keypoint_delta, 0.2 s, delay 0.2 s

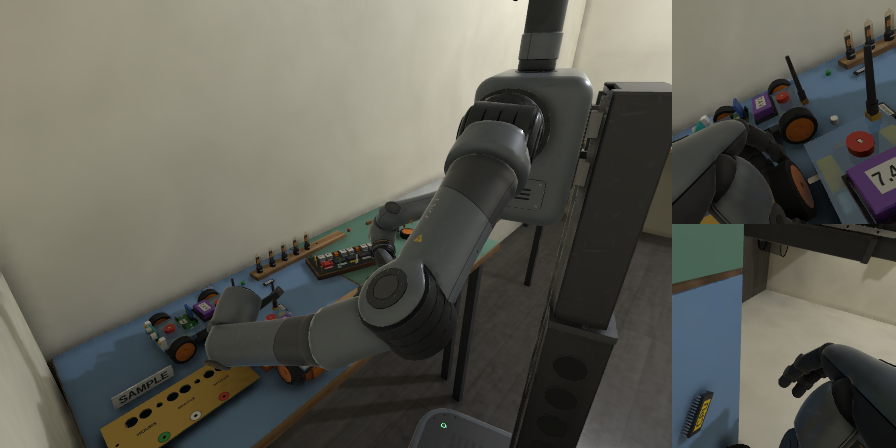R 71 557 730, -64 43 -64, 71 2 -70, 74, tips 17 1 124, 28 92 125, 6 92 124, -13 40 67. L -235 588 636, 13 98 18, 77 2 -63, 48, tips 17 -14 123, 27 -84 125, 6 -72 123, -14 -43 56. Base. Camera 632, -1 42 91, 100 4 0

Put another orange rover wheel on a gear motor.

R500500500497500504503500497t500499500i500499500r500500500 L507499511474504495499504475t501487499i499511500m500501500r500500500 B500500500
